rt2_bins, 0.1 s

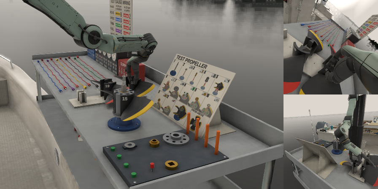R 679 278 983, 0 3 -100, 0 100 3, 74, tips 20 36 149, 27 75 150, 5 184 122, -16 77 145. Base. Camera -16 -1185 1466, 43 84 -33, 89 -45 1

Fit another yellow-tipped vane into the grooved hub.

0 128 128 128 128 128 128 88 128 124 128 128 125 129 128 128 128 128 126 128 128 128 128
